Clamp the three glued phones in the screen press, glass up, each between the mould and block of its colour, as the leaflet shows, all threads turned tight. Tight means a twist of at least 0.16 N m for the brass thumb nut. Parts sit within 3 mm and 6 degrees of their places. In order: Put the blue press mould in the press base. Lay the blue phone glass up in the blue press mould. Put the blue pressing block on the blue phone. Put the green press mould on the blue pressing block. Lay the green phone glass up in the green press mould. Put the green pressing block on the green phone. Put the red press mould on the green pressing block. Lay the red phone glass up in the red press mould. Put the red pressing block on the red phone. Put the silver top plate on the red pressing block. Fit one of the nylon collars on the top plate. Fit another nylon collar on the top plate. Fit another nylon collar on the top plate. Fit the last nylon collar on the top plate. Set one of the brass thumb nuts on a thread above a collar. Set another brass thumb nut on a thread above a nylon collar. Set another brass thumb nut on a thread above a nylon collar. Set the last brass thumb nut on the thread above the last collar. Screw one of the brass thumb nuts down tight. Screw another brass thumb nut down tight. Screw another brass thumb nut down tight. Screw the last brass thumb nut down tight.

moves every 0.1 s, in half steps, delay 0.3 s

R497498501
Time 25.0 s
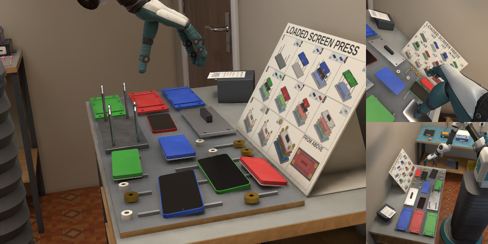C518 R489555509500600500592500539096t515488623i521606624m504606625r487607622l472604602e443448449

hold
R499496502
R504492500503502499500
R508488497503504497500
R511488494505506498500
R512486492507508499500
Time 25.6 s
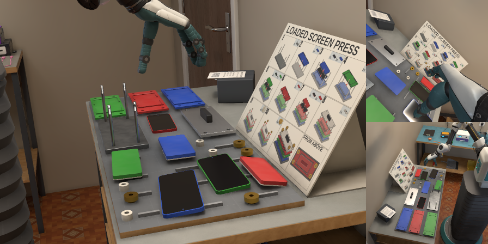C518 R489555509500600500592500539096t515488623i521606624m504606625r487607622l472604602e443449448

R516484491508510497500
R520480489510510496500
R523478486510510496500
R525478480513514494500
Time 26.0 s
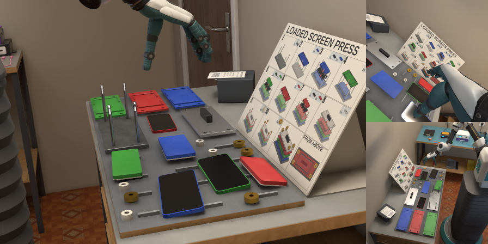C518 R492553508502600505594497534096t515488623i521606624m504606625r487607622l472604602e442450445

R529478477513516494500
R529476475515516495500
R531474471517516494500
R530474467519518495500
